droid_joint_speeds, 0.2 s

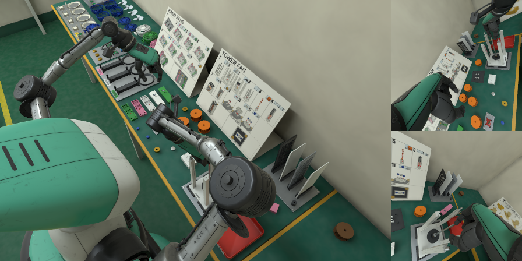R joints 131 4 -107 105 97 -102 144, 402 19 250, 2 -4 -100, 61 -79 4, 13, tips 15 27 124, 15 67 126, 6 43 74, -10 40 66, -21 39 59. L joints 79 83 -46 101 111 -83 -27, 453 358 335, 0 0 -100, -67 75 0, 21, tips 15 -22 124, 15 -73 125, 6 -43 74, -9 -40 65, -21 -39 59. Torso joints 245. Base. Camera 102 -333 985, 38 48 -79, 76 -65 -4

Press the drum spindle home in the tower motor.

[-0.03, -0.01, -0.02, 0.03, -0.02, 0.02, 0.05, 0.86, 0.000, 0.000, 0.000, 0.000, 0.000, 0.000, 0.000, 0.000, 0.000, 0.000, 0.000, 0.000, 0.000, 0.000, 0.000, 0.00, -0.01, 0.00, 0.00, 0.00, 0.00, 0.00, 0.78, 0.000, 0.000, 0.000, 0.000, 0.000, 0.000, 0.000, 0.000, 0.000, 0.000, 0.000, 0.000, 0.000, 0.000, 0.000, 0.000, 0.000, 0.000, 0.00]
